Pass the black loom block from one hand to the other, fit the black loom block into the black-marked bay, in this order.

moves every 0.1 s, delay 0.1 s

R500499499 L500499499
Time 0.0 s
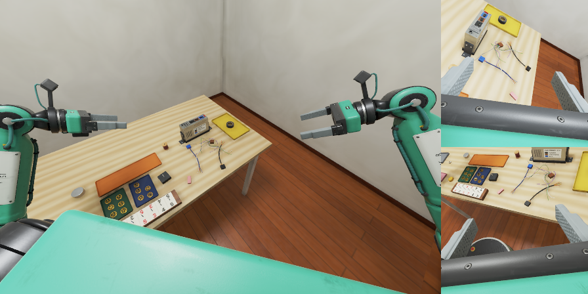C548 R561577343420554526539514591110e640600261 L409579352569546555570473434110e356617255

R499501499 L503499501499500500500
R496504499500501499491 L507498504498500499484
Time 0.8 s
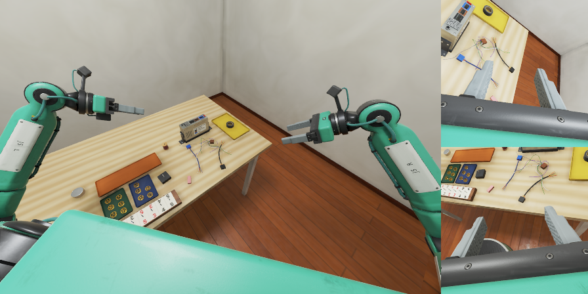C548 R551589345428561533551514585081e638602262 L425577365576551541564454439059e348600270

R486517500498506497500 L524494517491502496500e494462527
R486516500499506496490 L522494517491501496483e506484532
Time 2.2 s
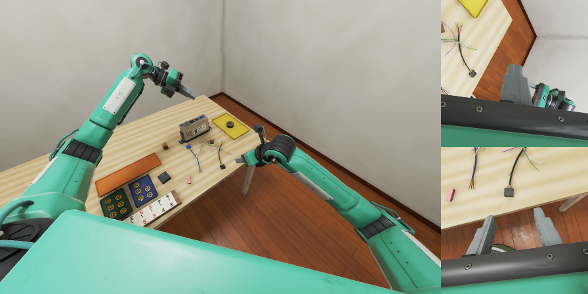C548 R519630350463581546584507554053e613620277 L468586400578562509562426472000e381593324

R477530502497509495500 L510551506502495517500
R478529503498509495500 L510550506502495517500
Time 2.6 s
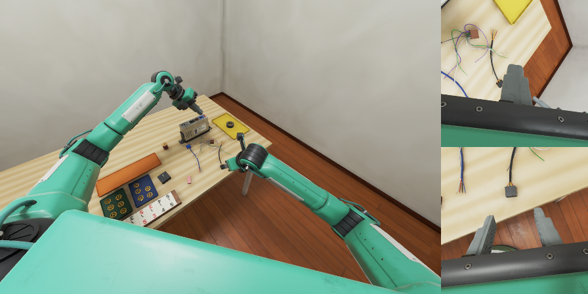C548 R508643352476585547591502542053e599625282 L473609403558580516581446476000e385595325

R487526508499504498500 L509549506502495517500
R492523508 L510549506502495517500
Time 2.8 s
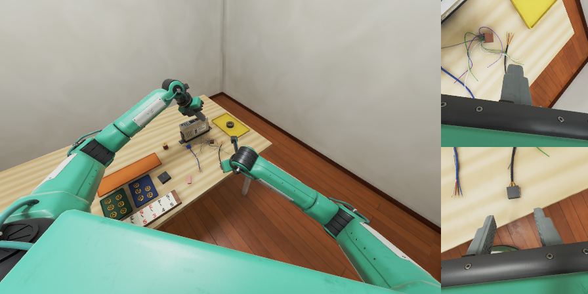C548 R505650353480586546592501539053e594627283 L475621405546587519588458479000e388596327

R496517507 L510547506502495516500
R498510505 L509545506501496514500
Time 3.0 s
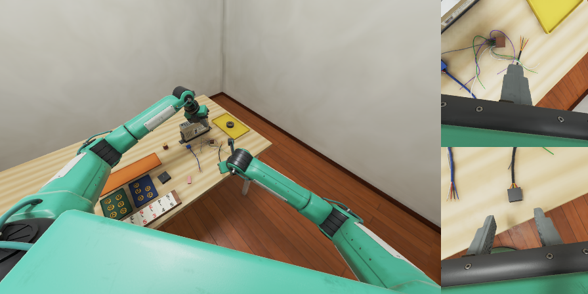C548 R503655355481587546593500538053e591629283 L477632407534592521594469482000e393597329

R499505502 L508541506501497510500e526513505
R500502500 L507534505501498506500
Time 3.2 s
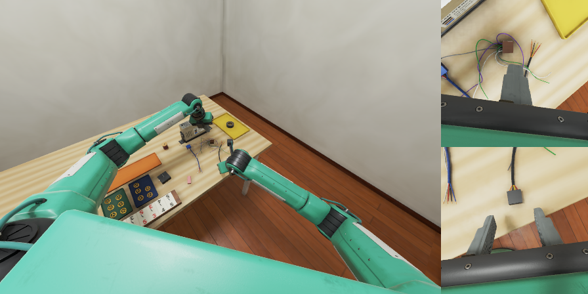C548 R502657357481587546593500538053e589629283 L478642409524594522596479484000e398599330

L506526504501499503500
L504516503
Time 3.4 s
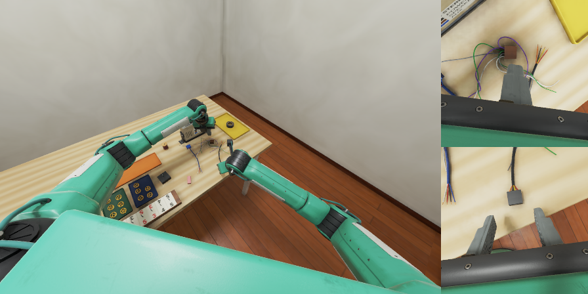C548 R502657357481587546593500538053e589629283 L480649410521595523597482486000e403602330

L502509501
hold
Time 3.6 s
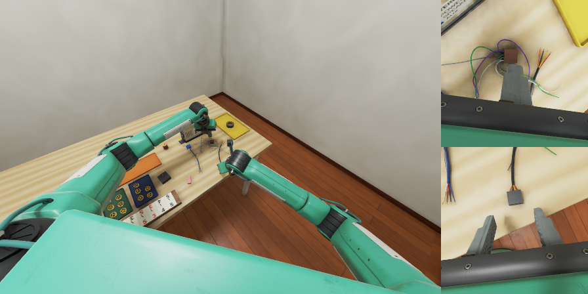C548 R502657357481587546593500538053e589629283 L480653411520595523597483486000e404604331

R500499499
hold
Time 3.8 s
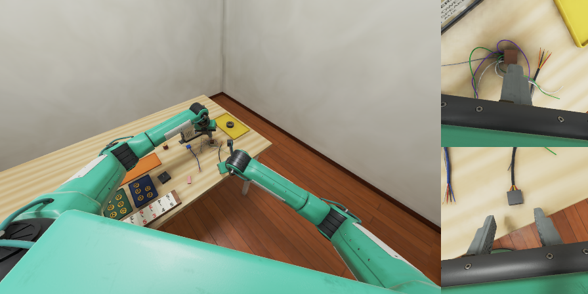C548 R502657357481587546593500538053e589629283 L481653411520595523597483486000e405604331

hold
L500499499500500501500
hold
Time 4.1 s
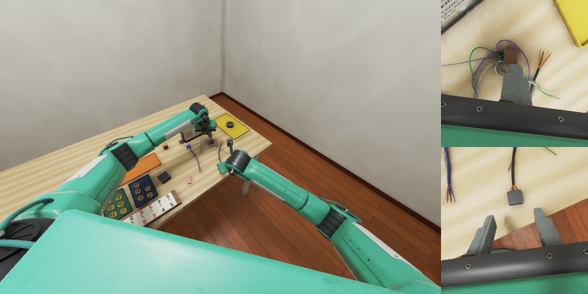C548 R502657357481587546593500538053e589629283 L480653411520595523597483486000e405604331

R501498498
hold
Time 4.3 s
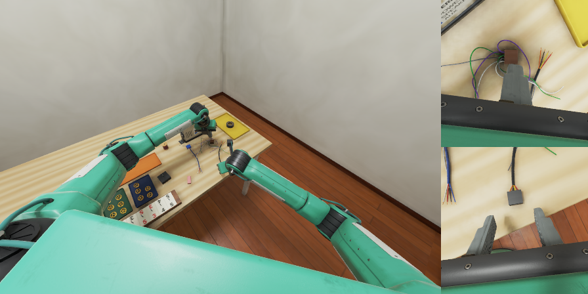C548 R502657357481587546593500538053e589629283 L480653411519595523598484486000e405604331

hold
hold
R500502501500501500500 L502501500
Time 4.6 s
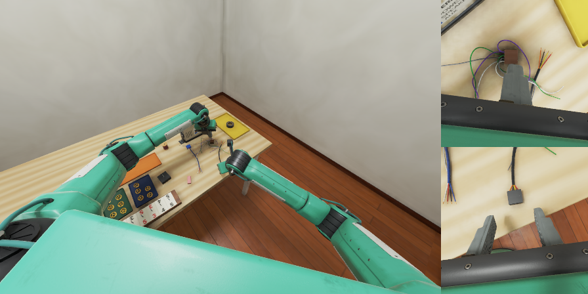C548 R502657356481587546593500538053e589629283 L480653411519595523598484486000e405604331

R499505503500501500492 L502504501
R498510505 L503509503
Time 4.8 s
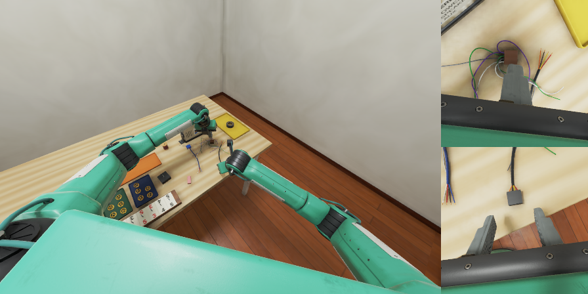C548 R502658357481587546593500537050e589629283 L481654411520595523598483486000e405604331

R498514508500500500495 L504512505
R497516510 L505515506
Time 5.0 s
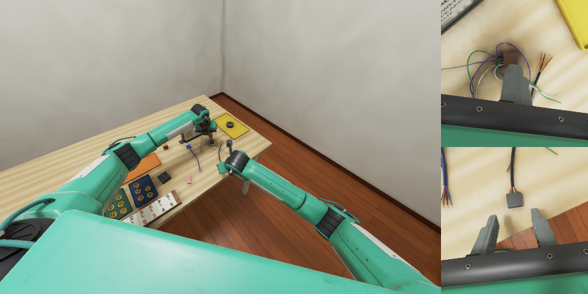C548 R502661359481587546593500537040e588630283 L481657412519595523598484486000e407604331

R497517509 L504515506
R498514507 L503514504
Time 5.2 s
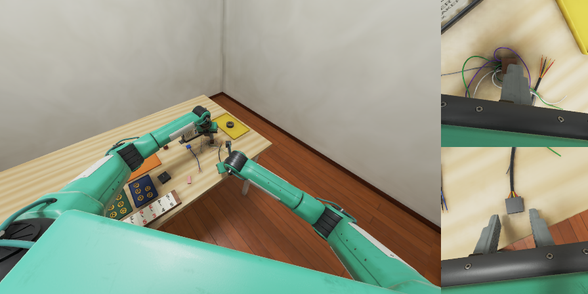C548 R501665361481587546593500537040e587630283 L482660414520595523598483486000e409605331

R499509505 L502510502
R499505502 L501507500
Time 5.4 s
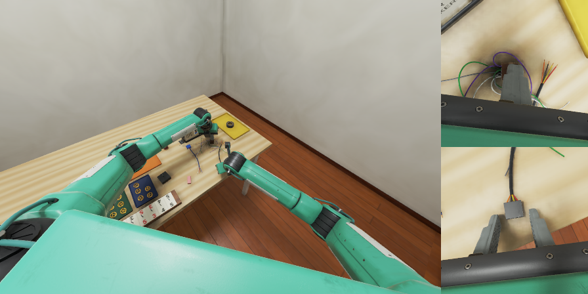C548 R501668363482587546593500537040e585631283 L483664415520595523598483486000e411606331

R499502500501500500460 L500504499
L500502499
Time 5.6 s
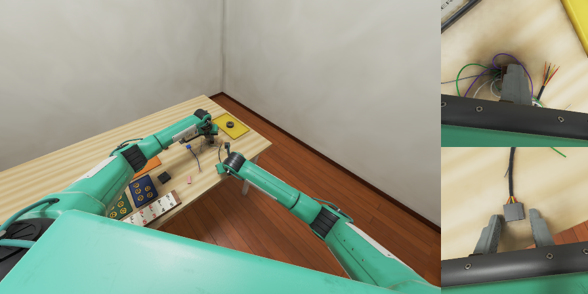C548 R500669363482587546593500537039e585631283 L483665415520595523598483486000e412607331

L500501499
hold
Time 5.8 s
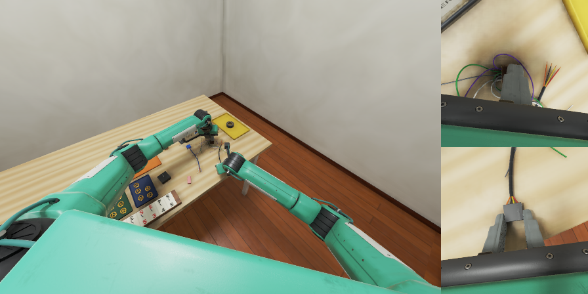C548 R500669363482587547593500537024e585631283 L483666415520595523598483486000e412607331

hold
R501497498
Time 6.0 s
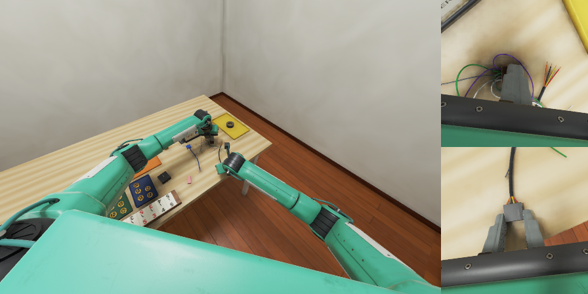C548 R500669363482587547593500537024e585631283 L483666415520595523598483486000e412607331

R502493497
R503485495501500500500
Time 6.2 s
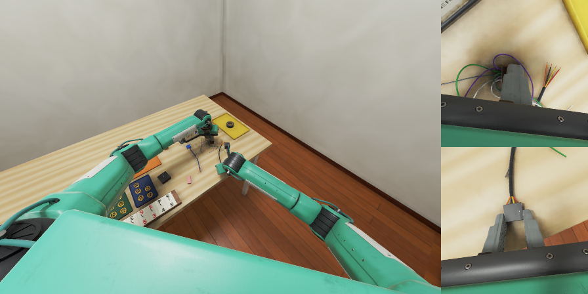C548 R500668363482587547593500537024e585631283 L483666415520595523598483486000e412607331

R503477493502499501500
R503468492503497501500
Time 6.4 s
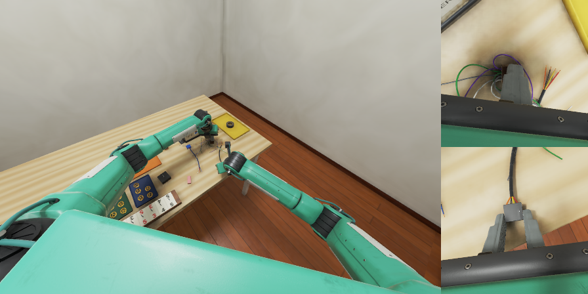C548 R501664362481586548593500537024e586630283 L483666415520595523598483486000e412607331

R503461492504496501500
R502456493506496502500
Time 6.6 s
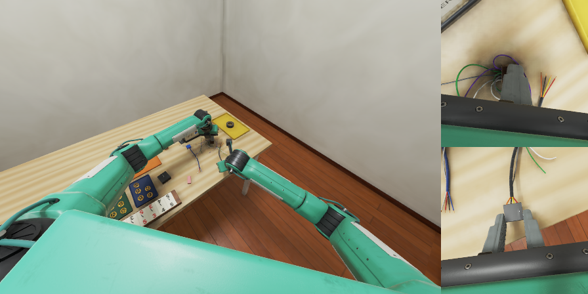C548 R501657360479584549592499540024e588629284 L483666415520595523598484486000e412607331

R501453494507495502500
R501452495507495502500
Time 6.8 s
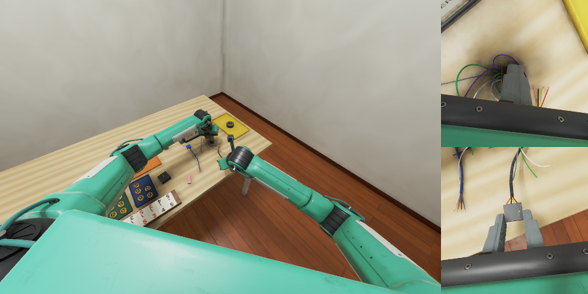C548 R502647359476582553590499543024e591627285 L483666415520595523598484486000e412607331

R501451495507495503500
R502452495508494502500
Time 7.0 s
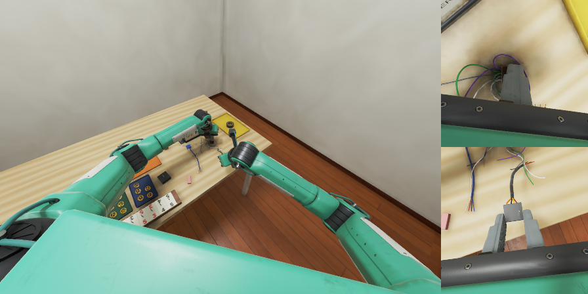C548 R502636358473578556589498546024e593624286 L483666415520595523598484486000e412607331

R501452495508494502500 L501499499
R500456496507495503500 L501494498500500499500
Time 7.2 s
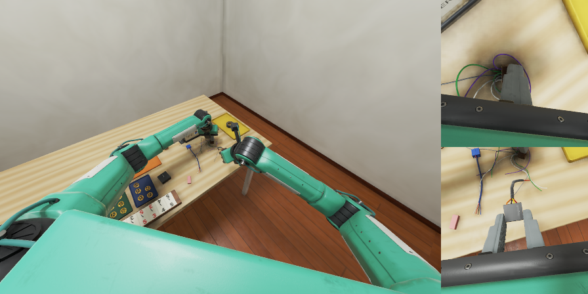C548 R502625357469574559586496550024e596622288 L483666415519595523598484486000e412607331

R500462498508494503500 L500486498500499499510
R500470501509493502500 L499473497498497499507
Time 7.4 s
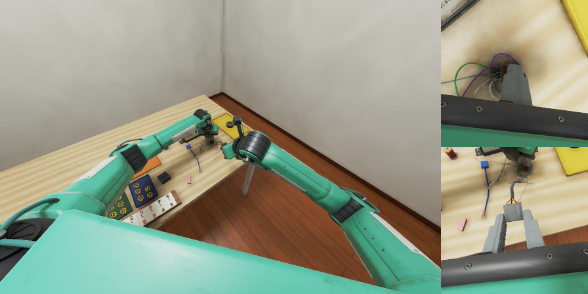C548 R502616356465570562585496553024e597619290 L483664415520595523597483486000e412607331

R500479504509494503500 L500463495497495498510
R499488507509494503500 L499455493495492497500
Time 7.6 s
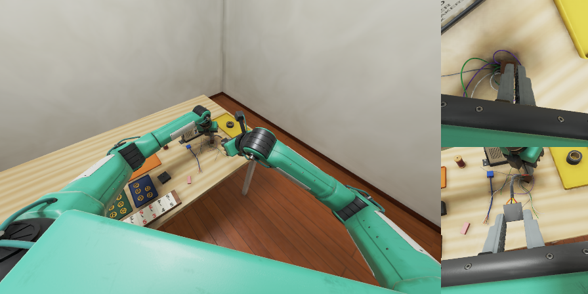C548 R502610357460565565582493557024e599617290 L483657414520595522598482489004e410605332

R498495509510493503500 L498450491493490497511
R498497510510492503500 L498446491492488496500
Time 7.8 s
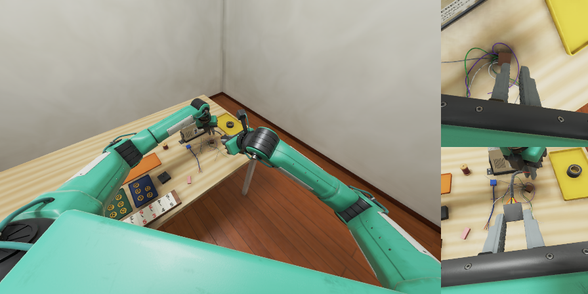C548 R502608359456560567579490561024e601616290 L482647413521596519598479497023e408602333

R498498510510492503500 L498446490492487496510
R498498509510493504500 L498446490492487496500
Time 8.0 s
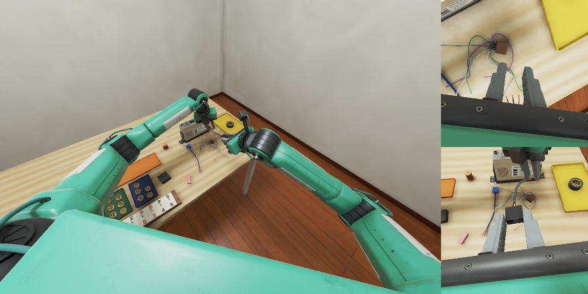C548 R501608362450553568575487565016e603617288 L482635411523596516597476507032e407598334

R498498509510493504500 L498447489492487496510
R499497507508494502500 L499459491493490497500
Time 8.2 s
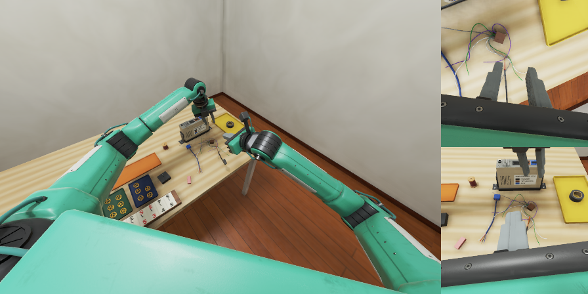C548 R500608364445547569572485567000e605617286 L481624409524596513595474518042e406595336

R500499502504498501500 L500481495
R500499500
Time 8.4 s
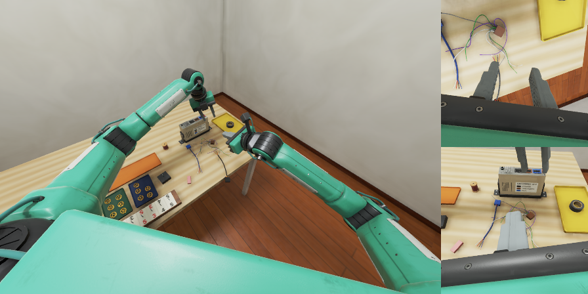C548 R500607366442543570570482569000e606618285 L481616407525596510593473525043e405591337

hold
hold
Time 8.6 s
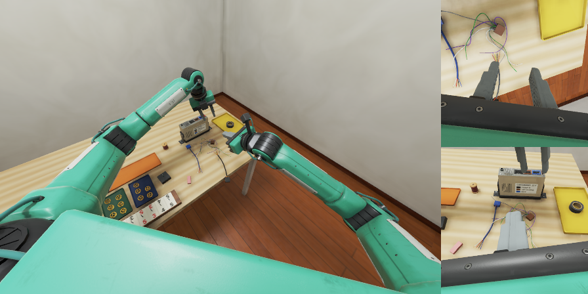C548 R500607366442542570570482569000e606618284 L481616407525596510593473525043e406591337

R499501497500499500500
R496503495500497501500
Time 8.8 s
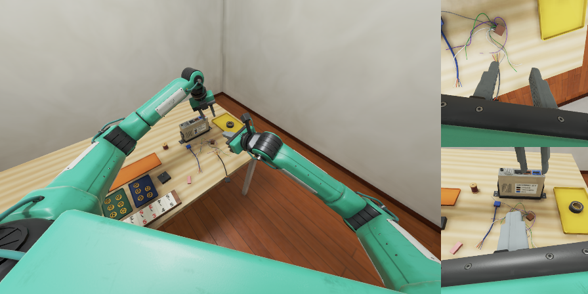C548 R500607366442542570570482569000e606618284 L481616407525596510593473525043e406591337

R490505492500495502500
R484507488501492503500
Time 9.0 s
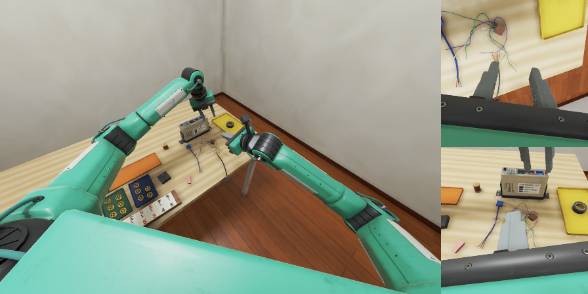C548 R499608365440542568568483571000e607618284 L481616407525596510593473525043e406591337

R479510484502490505500
R476512480502488507500
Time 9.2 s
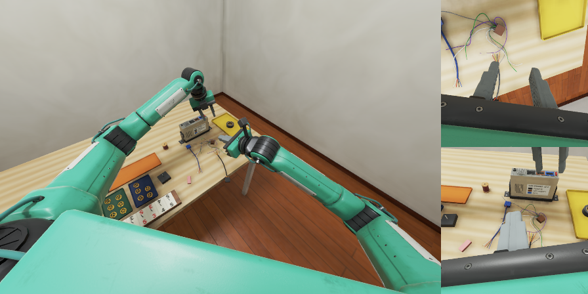C548 R495610362434539564564484575000e606619283 L481616407525596510593473525043e406591337

R473511477502486509500e498508493
R472511474502486511500e497510491
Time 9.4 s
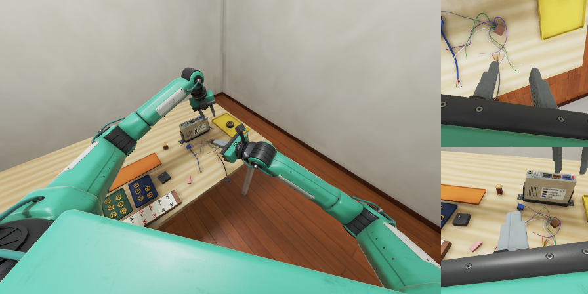C548 R489613358426534558557486581000e606621282 L481616407525596510593473525043e406591337

R472510472503487513500e497510490
R475508471504489516500e498510489
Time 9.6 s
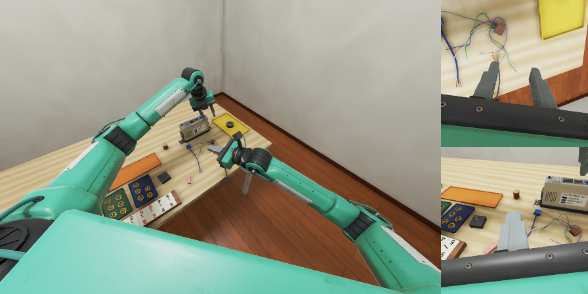C548 R482616352418526550549490586000e605623279 L481616407525596510593473525043e406591337

R479506473504492518500e499510488 L500499498
R485506476504495519500e498510488
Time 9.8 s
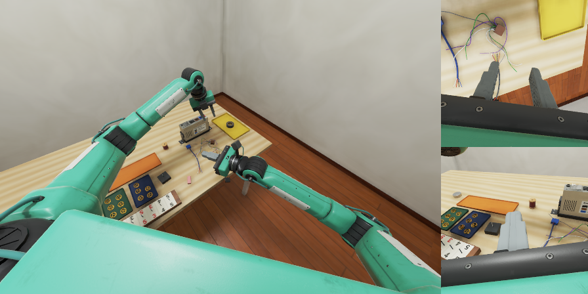C548 R477618346411514544544493590000e604626276 L481616407525596510593473525043e406591337

R490506479504500520500e498510488
R497508485503505520500e499509488
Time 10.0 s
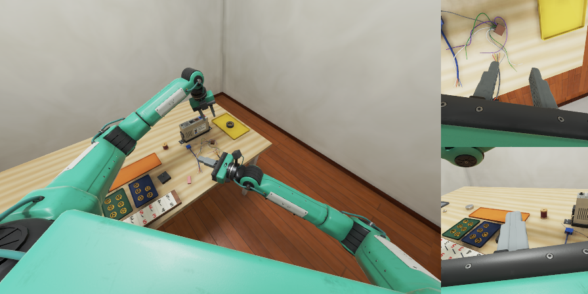C548 R474619341410499543543497590000e603629273 L481616407525596510593473525043e406591337

R504510489502509519500e498509488
R511516496501515516500e498509487
